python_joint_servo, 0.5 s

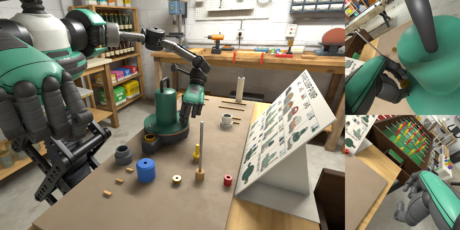R joints 86 73 -62 100 78 -75 22, 535 -359 1125, 0 1 -100, 100 7 0, 14, tips 18 26 107, 17 68 108, 7 43 74, -10 41 66, -22 39 60. L joints 86 46 -97 78 128 -57 -60, 514 139 912, -13 -10 -99, -19 98 -7, 16, tips 16 -29 125, 24 -59 126, 6 -60 126, -10 -40 64, -21 -39 58. Torso joints 291. Base. Camera 753 -484 1254, -38 82 -43, 91 41 -3
right.servo_j([1.492, 1.278, -1.082, 1.744, 1.355, -1.310, 0.379])
right.gripper.move(0.014)
right.move_thumb(0.018, 0.026, 0.107)
right.move_index(0.017, 0.068, 0.108)
right.move_middle(0.007, 0.043, 0.074)
right.move_ring(-0.010, 0.041, 0.066)
right.move_little(-0.022, 0.039, 0.060)
left.servo_j([1.496, 0.806, -1.688, 1.369, 2.233, -1.000, -1.055])
left.gripper.move(0.016)
left.move_thumb(0.016, -0.029, 0.125)
left.move_index(0.024, -0.059, 0.126)
left.move_middle(0.006, -0.060, 0.126)
left.move_ring(-0.010, -0.040, 0.064)
left.move_little(-0.021, -0.039, 0.058)
torso.move(0.291)
base.move(0.000, 0.000, 0.000)

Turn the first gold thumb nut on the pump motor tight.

right.servo_j([1.493, 1.280, -1.082, 1.746, 1.355, -1.310, 0.380])
right.move_index(0.018, 0.067, 0.108)
right.move_ring(-0.010, 0.040, 0.066)
left.servo_j([1.483, 0.303, -1.659, 0.652, 2.207, -1.772, -1.897])
left.gripper.move(0.000)
left.move_thumb(0.017, -0.059, 0.114)
left.move_index(0.021, -0.044, 0.119)
left.move_middle(0.005, -0.046, 0.118)
left.move_ring(-0.010, -0.040, 0.059)
left.move_little(-0.021, -0.040, 0.053)
